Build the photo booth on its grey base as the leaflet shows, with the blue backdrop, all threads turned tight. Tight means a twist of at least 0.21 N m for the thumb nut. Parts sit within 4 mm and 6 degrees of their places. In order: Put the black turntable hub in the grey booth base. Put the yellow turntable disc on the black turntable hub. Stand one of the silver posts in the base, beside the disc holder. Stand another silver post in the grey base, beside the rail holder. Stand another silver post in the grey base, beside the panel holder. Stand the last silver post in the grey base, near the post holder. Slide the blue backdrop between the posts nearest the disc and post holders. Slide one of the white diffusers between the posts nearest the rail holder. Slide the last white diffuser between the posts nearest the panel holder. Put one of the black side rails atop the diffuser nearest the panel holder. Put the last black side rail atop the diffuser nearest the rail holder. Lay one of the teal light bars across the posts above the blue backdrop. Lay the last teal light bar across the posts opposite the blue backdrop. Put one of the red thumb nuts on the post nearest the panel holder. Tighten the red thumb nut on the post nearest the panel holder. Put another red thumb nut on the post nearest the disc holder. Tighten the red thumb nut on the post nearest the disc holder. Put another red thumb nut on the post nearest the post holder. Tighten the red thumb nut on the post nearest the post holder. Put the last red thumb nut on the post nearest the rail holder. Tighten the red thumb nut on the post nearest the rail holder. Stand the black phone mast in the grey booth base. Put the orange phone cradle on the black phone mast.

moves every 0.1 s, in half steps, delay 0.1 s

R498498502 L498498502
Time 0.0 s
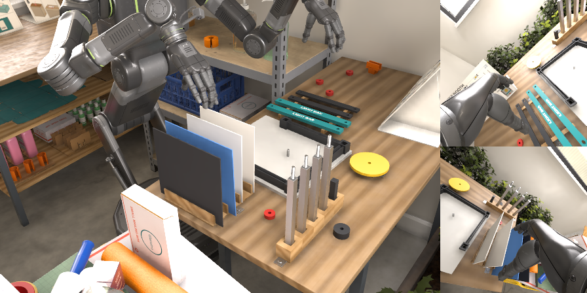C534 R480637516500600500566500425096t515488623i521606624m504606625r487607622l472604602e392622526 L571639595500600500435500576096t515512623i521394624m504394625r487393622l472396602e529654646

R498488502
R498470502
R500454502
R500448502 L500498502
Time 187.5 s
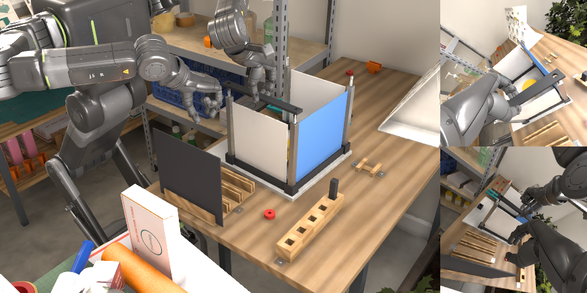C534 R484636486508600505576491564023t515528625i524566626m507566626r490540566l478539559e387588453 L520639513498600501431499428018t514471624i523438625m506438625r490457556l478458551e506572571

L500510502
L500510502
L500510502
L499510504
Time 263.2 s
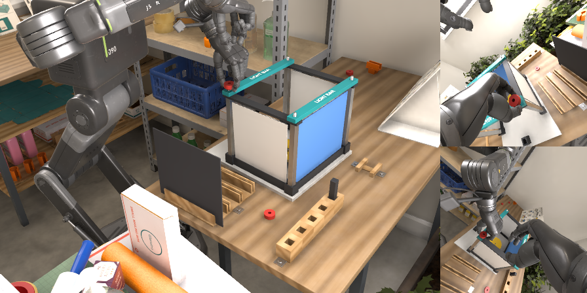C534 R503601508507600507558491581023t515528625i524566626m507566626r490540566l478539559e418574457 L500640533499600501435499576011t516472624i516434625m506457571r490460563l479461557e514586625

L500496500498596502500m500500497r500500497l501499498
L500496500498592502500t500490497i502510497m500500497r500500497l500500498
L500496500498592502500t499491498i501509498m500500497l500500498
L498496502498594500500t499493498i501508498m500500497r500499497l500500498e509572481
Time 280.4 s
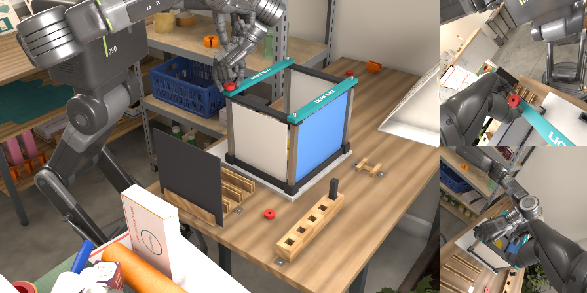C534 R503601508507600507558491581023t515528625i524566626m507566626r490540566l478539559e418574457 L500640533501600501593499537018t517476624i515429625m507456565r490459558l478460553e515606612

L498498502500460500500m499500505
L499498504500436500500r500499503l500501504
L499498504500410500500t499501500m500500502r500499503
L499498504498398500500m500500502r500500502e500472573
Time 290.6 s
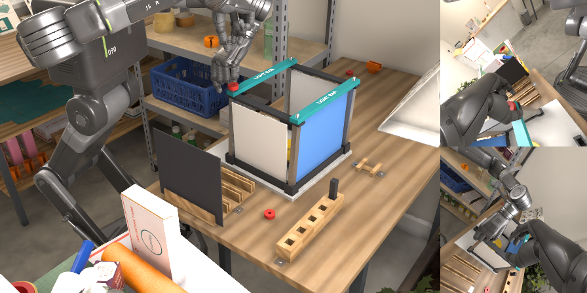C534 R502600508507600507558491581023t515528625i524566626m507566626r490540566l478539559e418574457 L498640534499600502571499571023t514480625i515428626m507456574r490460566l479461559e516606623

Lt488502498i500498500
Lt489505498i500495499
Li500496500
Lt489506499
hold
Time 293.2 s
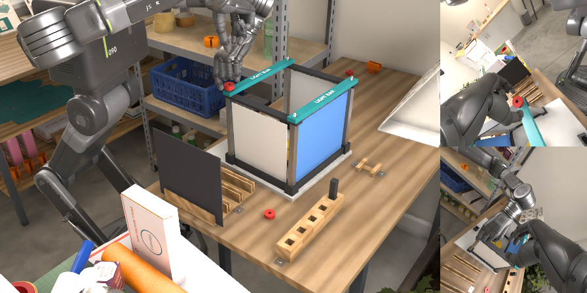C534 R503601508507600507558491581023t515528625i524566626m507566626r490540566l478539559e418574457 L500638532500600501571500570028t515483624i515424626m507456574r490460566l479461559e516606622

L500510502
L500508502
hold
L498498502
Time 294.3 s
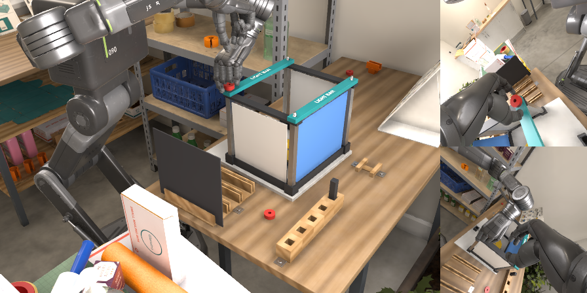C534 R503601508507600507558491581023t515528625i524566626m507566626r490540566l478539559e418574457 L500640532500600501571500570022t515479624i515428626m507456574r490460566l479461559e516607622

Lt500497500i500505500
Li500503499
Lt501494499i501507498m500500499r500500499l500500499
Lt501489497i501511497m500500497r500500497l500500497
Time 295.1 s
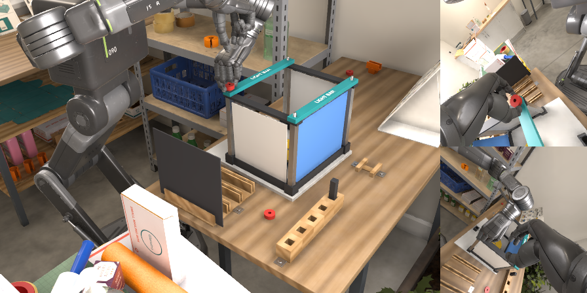C534 R503601508507600507558491581023t515528625i524566626m507566626r490540566l478539559e418574457 L500640532500600501571500570013t515473624i515434625m507456571r490460562l479461556e516607622

Lm500500497r500500497l500500498
Lm500500497l500500498
L498498502500504500500t500494499i500506499m500500497r500499497l500500498
L498498502500518500500t500495499i500504499m500500497l500499498
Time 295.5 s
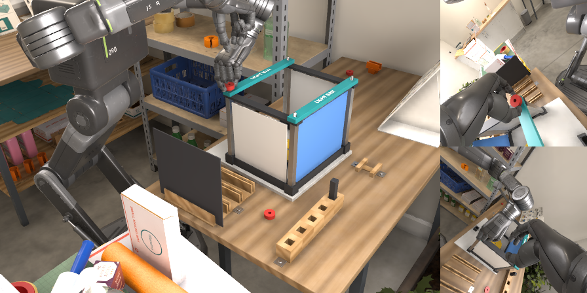C534 R503601508507600507558491581023t515528625i524566626m507566626r490540566l478539559e418574457 L500640532500600501571500570013t515473624i515434625m507456567r490460559l479460553e516607622

L498500502500542500500m500499499l500499499e497500461
L498500502500574500500r500499500l500499500
L498500502500594498500t500497499i501503499m500500501
L498500500500594500500t500499500i500501500m500501500r500500501l500501500e484492409
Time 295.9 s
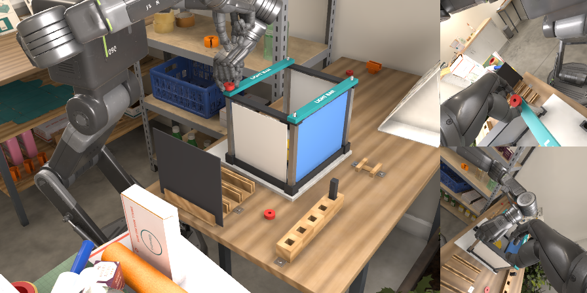C534 R503600508507600506558491581023t515528625i524566626m507566626r490540566l478539559e418574457 L500640532500600500591500541014t515474624i515433625m507455565r490459558l478459552e515607615

L498498500500564500500t500501500i500499500r500501500l500501500
L498498502500506500500t500502500i500499500
L499498504500450498500t499502500i500498500
L501498506502410498500t500503500i500497500e515504581
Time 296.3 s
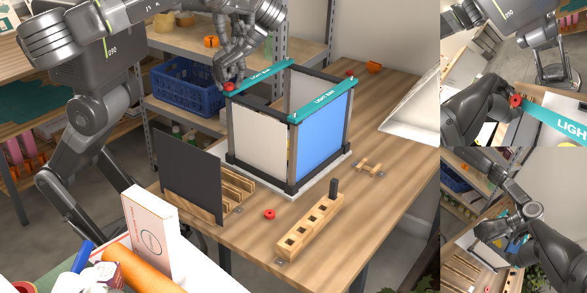C534 R502601508507600507558491581023t515528625i524566626m507566626r490540566l478539559e418574457 L500640532500600500599500514016t515476624i515432625m507456565r490459558l478460552e513606604

L499498506500392500500t500502500
L499498504500384500500t500501500m500500504r500500503l500500502e509490598
L498498502498384500500i500499500m499500506l501501505
L498496502498390500500m499500506r500500503
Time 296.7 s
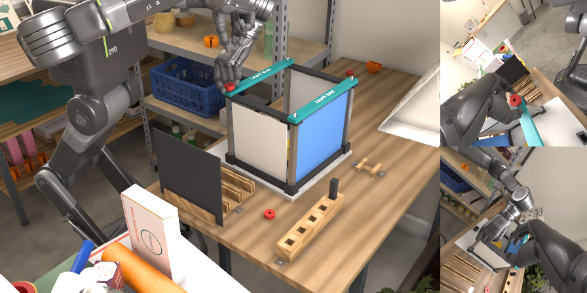C534 R503600508507600507558491581023t515528625i524566626m507566626r490540566l478539559e418574457 L500640533501600502565498576020t515478624i515429625m507457567r490460559l478460553e516606621

L496496501498396500500m500500502r500500502l500500503e499464554
L496496499498400500500m500500502r500500502l500500502
L496498499498402500500m500500502r500500502l500500502
L498498500498400502500r500500502e500478488
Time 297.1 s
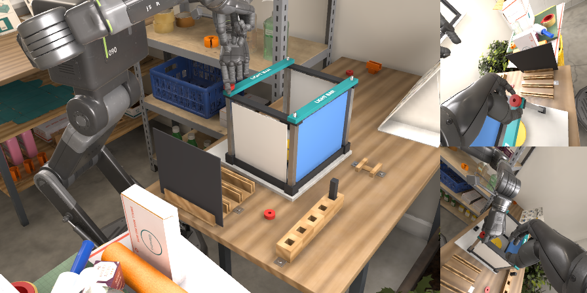C534 R503601508507600507558491581023t515528625i524566626m507566626r490540566l478539559e418574457 L500640533500600502500498600020t515478624i515428625m506457571r490460563l478461558e516600632

L498498500500396500500m500500502r500500502l500500501
L498498500500392500500r500500502
L498498500500388500500
L498498500500390500500t500495500i500504500m500499501
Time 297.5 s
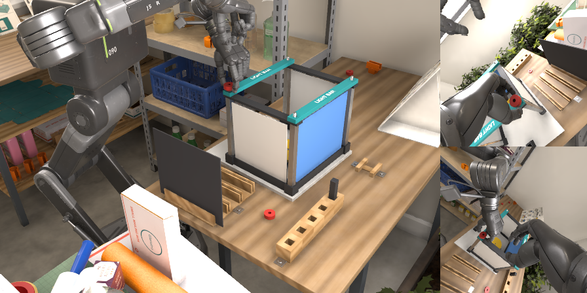C534 R503601508507600507558491581023t515528625i524566626m507566626r490540566l478539559e418574457 L500640532499600501435499576020t515478624i515428625m506457574r491460565l478461559e516595626

L498496500502402498500
L498498502502440498500i500505500
L497500504502500498500e499494496
L499500506502554500500t500494499i501507499m500500498r500500499l501500499e509502554
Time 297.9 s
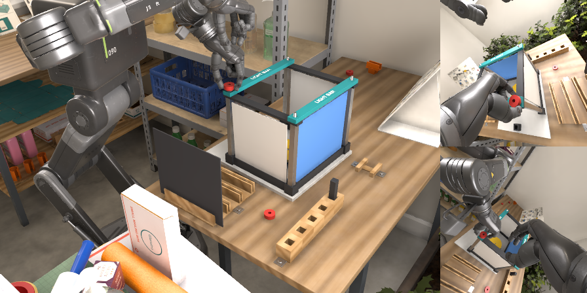C534 R502601508507600507558491581023t515528625i524566626m507566626r490540566l478539559e418574457 L500640532499600500405499533014t515474624i515432625m506456574r491460565l478461559e514593611

L501498506500592500500t501489497i502511497m500500497r500500497l501500497
L499498506500608502500t501488497i502512497m500500497
L499498504500612500500t500487497i501512497m500500497r500500497l501500497e503526581
L498498502500612500500i501512497m500500497r499500497e499512564
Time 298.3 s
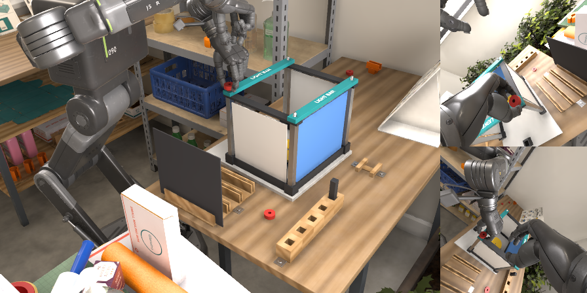C534 R503601509507600507558491581023t515528625i524566626m507566626r490540566l478539559e418574457 L500640533499600501441498581012t516472624i516434625m507456571r491460563l479461556e515595623

L498498500498606502500m500500497l500500498
L500496500498600502500t499490497i502511497m500500497r500500497l500500498
L500498500498598502500t499492498i502509498m500500497l500500498
L500498500498598502500t499493498i502508498m500500497r500499497l500499498
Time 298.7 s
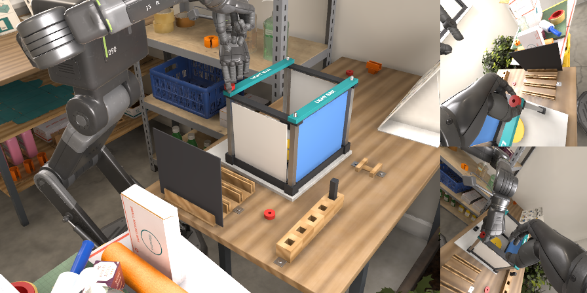C534 R503601508507600507558491581023t515528625i524566626m507566626r490540566l478539559e418574457 L500640533500600502507498600012t516472624i515434625m507456567r490460559l479461554e515598632

L498498500498602502500t499494498i501507498m500500497
L498498502500610502500m500499498l500499499
L498498502500614500500t499491498i501508498r500498499l500499499
L498496500500618500500t499488497i501511497m500499499l500499499
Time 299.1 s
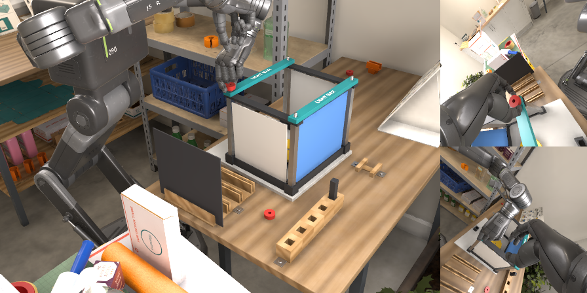C534 R503601508507600506558491581023t515528625i524566626m507566626r490540566l478539559e418574457 L500640533500600501571499571013t516473624i515434625m507456564r490459557l478460552e516605624

L496496499500610500500t500494499i501505499r500499500
L496496499500596500500t500501500i501500500m500501500r500501500l500501501
Li500499500m500501501l500501501e488490450
L497498504500494500500t500502500i500499500r500501500
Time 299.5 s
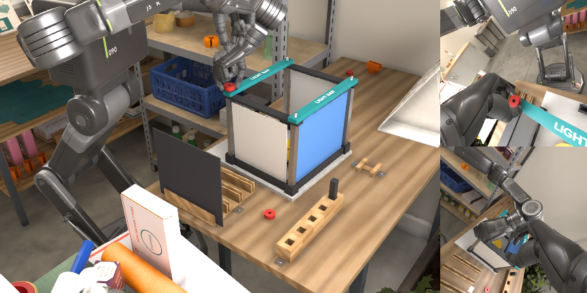C534 R503601508507600507558491581023t515528625i524566626m507566626r490540566l478539559e418574457 L500640532500600500600500509014t516473624i516433625m507456563r490458557l478459552e513607606

L499498506502440500500t500502500i500498500
L501498506502406500500e515504583
L501498504500390498500t500502500m500500501r500501502l501500501
L500498502500384498500t499502500i500499500m500501505r500502503
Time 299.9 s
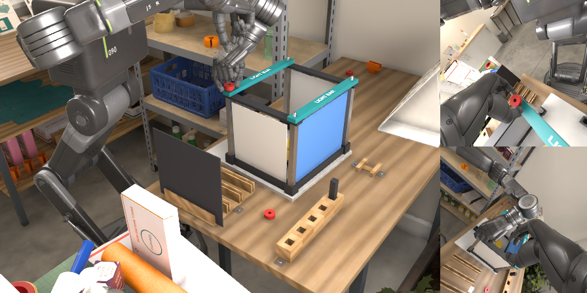C534 R503600508507600507558491581023t515528625i524566626m507566626r490540566l478539559e418574457 L500640532500600501587499549017t516475624i515431625m507456564r490459557l478460552e515607613

L496498501498386500500i500499500m500500506r500501505l501502503e503476585
L496496501498392500500m500500505r500500504
L498496502498396500500m500500504r500499503l501502503
L498498500498400500500i500499500m500500504r500499504l500500502
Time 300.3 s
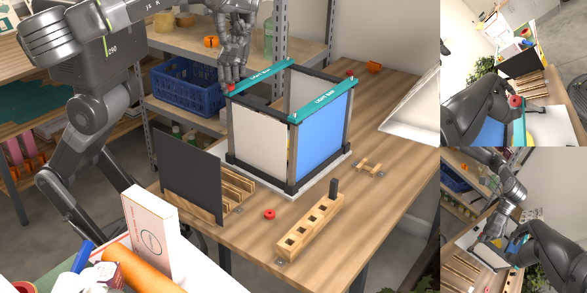C534 R503600508507600507558491581023t515528625i524566626m507566626r490540566l478539559e418574457 L500640533500600502530498596019t516477624i515430625m507456570r491460562l479462555e516603629

L498498500498402500500r500500502l500500502
L496498499500400500500r499500502e501480478
L498498500500396500500l500500502
L498498500500392500500r500500501
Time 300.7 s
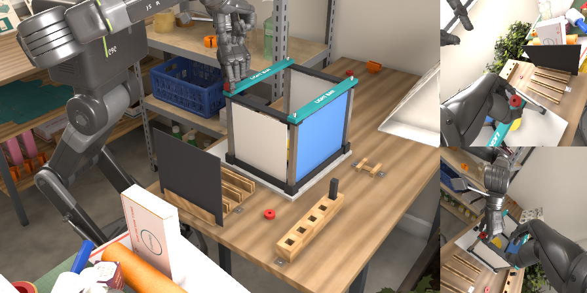C534 R503601508507600507558491581023t515528625i524566626m507566626r490540566l478539559e418574457 L500640532499600501463499593019t515477624i516429625m507456574r490460565l479462558e515597631

L498496500500388500500r500500501l500499502
L498498502500394500500t500496500i500504500e490474408
L498498502502406498500
L500498502502436498500t499496500i499504500
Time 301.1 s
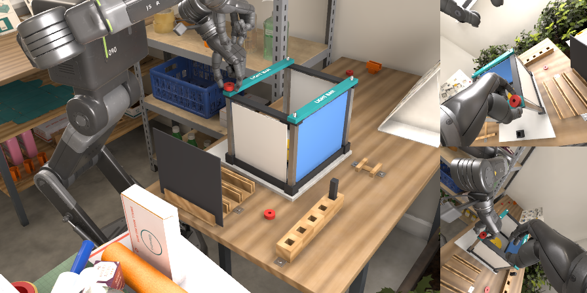C534 R503600508507600507558491581023t515528625i524566626m507566626r490540566l478539559e418574457 L500640532499600499411499545017t516475624i516431625m507456574r490460566l478461560e515593617

L498500502502468500500t500498500i500503500
Lt501493498i501508498m500500498r500500498l501500498
Lt502488497i502512497m500500497r500500497
Lm500500497r500500497l501500497
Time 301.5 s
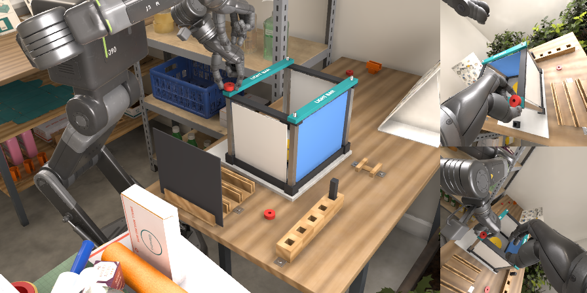C534 R503601508507600507558491581023t515528625i524566626m507566626r490540566l478539559e418574457 L500640532499600500403499526013t515473624i516434625m507456573r490460565l479461559e513592609

Lt501488497i501511497m500500497r500500497
Li501511497m500500497r500500497l501500497
L498498502500508500500m500500497r500500497
L499498504500522500500m500500497r500500497l500500498
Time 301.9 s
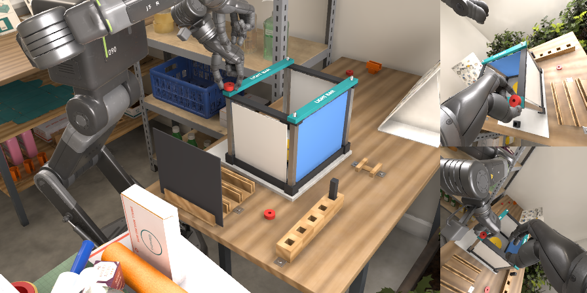C534 R502601508507600507558491581023t515528625i524566626m507566626r490540566l478539559e418574457 L500640532499600500403499526012t515472624i515434625m507456569r490460561l479461555e513592609

L499498504500548500500m500500497r500499497l500500498
L499498504500576500500
L499498504500598500500m500500497r500499498l500499498e510518588
L499498504498604500500
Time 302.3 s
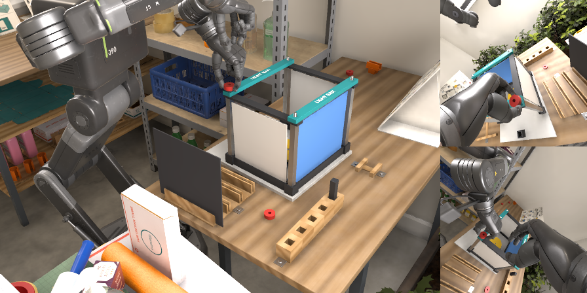C534 R502601508507600507558491581023t515528625i524566626m507566626r490540566l478539559e418574457 L500640532499600501420498560012t516472624i515434625m507456565r490459558l479461553e515593616

L500498502498606500500
L498498502498602502500m500499499r500499499l500499499e500522559
L498498502498600502500
L500498500498600502500
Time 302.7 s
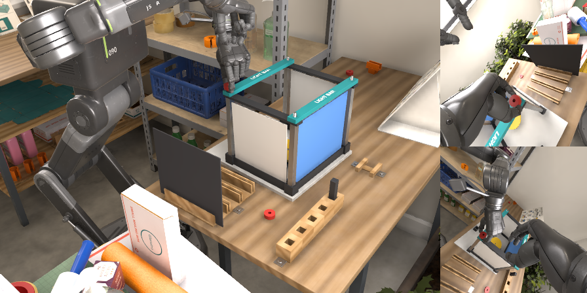C534 R503601508507600507558491581023t515528625i524566626m507566626r490540566l478539559e418574457 L500640533500600502478498598012t516472624i515434625m507456563r490459557l478459552e516597630

L500498500498598502500t499489497r499499499l500499499
L498498500500602502500
L498498500500604500500
L498498500498606500500
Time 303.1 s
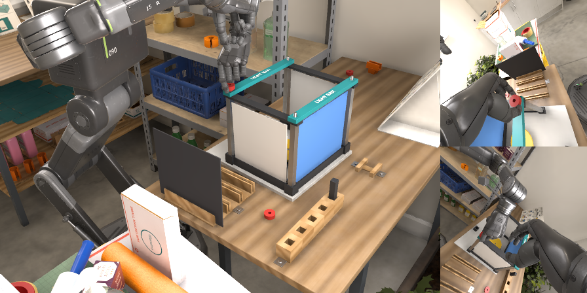C534 R503601508507600507558491581023t515528625i524566626m507566626r490540566l478539559e418574457 L500640533500600502544498590012t516472624i515434625m507455563r490458556l478458551e516603630

L498498502498606500500e495516417
L498498502500608500500
L498498502500602500500t499493498i501507498
L496498501500588500500t500499500i500501500e485490415
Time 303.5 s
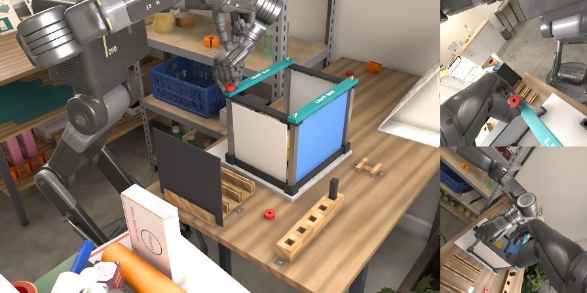C534 R503600508507600507558491581023t515528625i524566626m507566626r490540566l478539559e418574457 L500640532500600500592500538012t516472624i515434625m507455563r490458556l478458551e515607615

L498498502500556500500t500501500i500499500
L498498502502504498500t500502500i500499500
L499498504502450498500t499502500i500498500
L499498506502410498500i500498500e516504579
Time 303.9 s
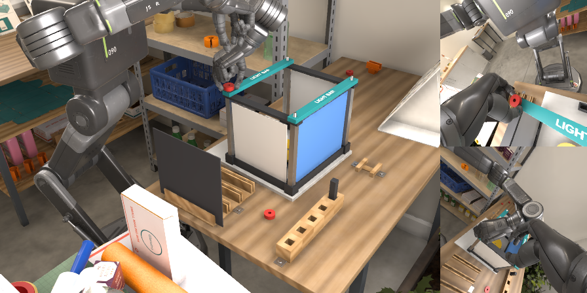C534 R502601508507600507558491581023t515528625i524566626m507566626r490540566l478539559e418574457 L500640532500600501599500515015t517474624i515432625m507455563r490458556l478458551e513606605

L501498506500392500500t500501500
L499498504500384500500e509490598
L498498502498386500500t500501500i500499500m500501503r500501502l500501501
L498496502498390500500t499502500m500501506r501503503l501502505
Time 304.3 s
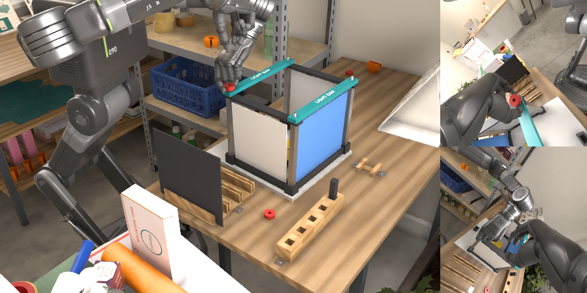C534 R503600508507600507558491581023t515528625i524566626m507566626r490540566l478539559e418574457 L500640533500600502565498576017t516475624i515430625m507455563r490458556l478458551e516606621

L498498500498396500500i500499500r500501506l500501504e497458550
L498498500500400500500m499500506r500501504l501502504
L496496501500402500500m499500506r500500503l501501504e499470508
L496498501500400500500r500500502l501501504
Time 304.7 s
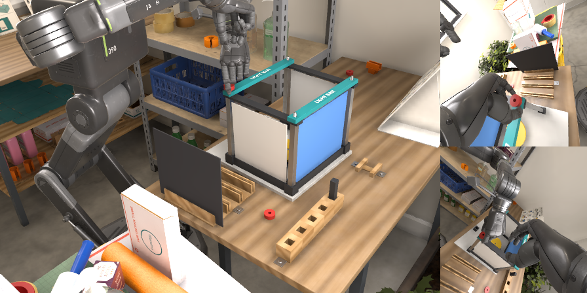C534 R503600508507600507558491581023t515528625i524566626m507566626r490540566l478539559e418573457 L500640532500600502500498600019t516477624i515429625m506457570r490460562l478461556e515598632

L498498500500396500500r500500502
L498496500500394498500r500500502
L498498500500388498500r500500502
L498496500500390498500t499496500i500505500m500500501r500500502l500500501
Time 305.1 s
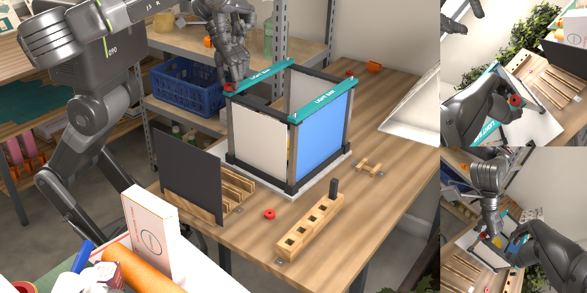C534 R503600508507600507558491581023t515528625i524566626m507566626r490540566l478539559e418574457 L500640533499600501435498576019t516477624i515429625m506457574r490460564l479461559e515594626

L498498500500404500500
L498498502502442498500i500505500
L499500504502498498500
L499500504502554500500t502494499i501506498m500500498r500500499l500499498e508502549
